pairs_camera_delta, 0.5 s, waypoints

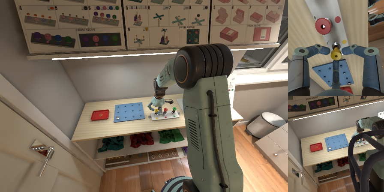R 96 114 770, -1 74 67, -66 50 -56, 33, tips 0 -25 133, 21 12 132, -22 12 132. Base. Head -25 42. Camera 666, 0 -74 -67

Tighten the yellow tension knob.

position x=+0 y=+0 z=+0 rotation rx=+0.3 ry=-27.6 rz=-25.5 grip=-1 thumb thumb_x=+0 thumb_y=+0 thumb_z=+0 index index_x=+0 index_y=+0 index_z=+0 middle middle_x=+0 middle_y=+0 middle_z=+0 | base forward=+0 left=+0 turn_left=+0.0
